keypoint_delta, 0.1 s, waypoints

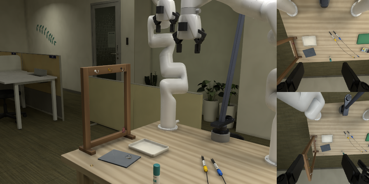R 141 -58 1411, 0 100 0, 69 0 -72, 89. L 220 38 1160, 0 100 0, 69 0 -72, 89. Camera 540, 0 19 98, 100 0 0

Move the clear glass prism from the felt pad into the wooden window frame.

L500500500497500503503500497
